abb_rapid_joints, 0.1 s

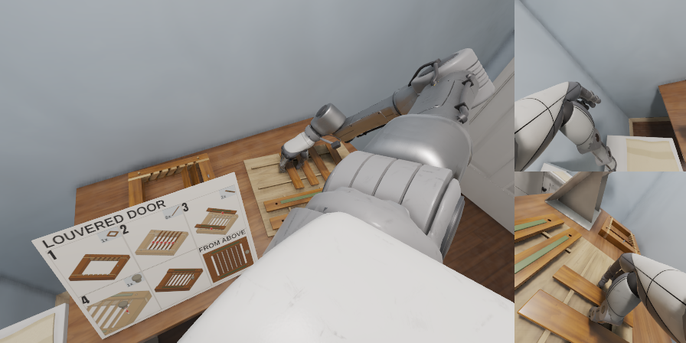R joints -21 88 -34 82 -17 41 58, 331 -605 27, 2 2 -100, 63 78 3, 28, tips 14 20 134, 17 82 136, 6 47 80, -11 43 71. L joints 82 79 -38 119 86 -98 58, 583 303 579, 0 0 -100, -100 0 0, 104, tips 9 10 133, 25 -112 135, 6 -113 135, -11 -113 131. Torso joints 876. Base. Head -54 50. Camera 99 -64 691, 38 -52 -77, -81 -59 0
T_ROB_R: MoveAbsJ [-21.2,88.3,-33.8,82.4,-17.0,40.9,58.4], vmax, fine, tool0;
T_ROB_R: g_MoveTo 27.9;
T_ROB_R: Set_thumb [13.6,20.2,134.0];
T_ROB_R: Set_index [16.7,81.6,136.0];
T_ROB_R: Set_middle [6.4,47.0,79.8];
T_ROB_R: Set_ring [-11.0,43.2,71.3];
T_ROB_L: MoveAbsJ [82.1,78.9,-37.9,118.7,86.0,-97.6,58.0], vmax, fine, tool0;
T_ROB_L: g_MoveTo 103.7;
T_ROB_L: Set_thumb [8.8,10.0,133.1];
T_ROB_L: Set_index [24.9,-112.4,134.9];
T_ROB_L: Set_middle [6.5,-112.6,135.3];
T_ROB_L: Set_ring [-11.3,-113.3,131.3];
Set_torso [876.5];
Set_base [0.0,0.0,0.0];
Set_head [-53.9,49.9];

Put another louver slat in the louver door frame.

T_ROB_R: MoveAbsJ [-21.3,88.3,-33.7,82.5,-17.0,40.9,58.3], vmax, fine, tool0;
T_ROB_R: g_MoveTo 22.8;
T_ROB_R: Set_thumb [14.1,24.2,134.0];
T_ROB_R: Set_index [16.2,75.6,134.9];
T_ROB_R: Set_middle [6.4,47.2,80.0];
T_ROB_R: Set_ring [-11.0,43.4,70.8];
Set_base [0.1,0.1,0.0];
Set_head [-53.8,49.8];
